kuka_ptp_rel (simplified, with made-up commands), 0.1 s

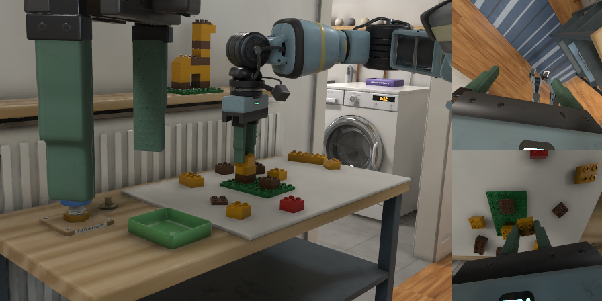R joints 133 72 -104 104 -87 87 52, 481 -426 885, 0 -1 -100, 34 94 -1, 30. L joints -6 127 49 107 120 -87 42, 464 317 1041, 0 0 -100, 0 -100 0, 110. Torso joints 355. Base. Camera 354 602 1103, 16 -97 -20, -99 -16 3

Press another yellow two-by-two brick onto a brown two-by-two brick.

R: PTP_REL {A1 -0.23, A2 2.95, A3 0.23, A4 2.47, A5 -0.58, A6 0.39, A7 3.06}
R: GRIP(1.1)
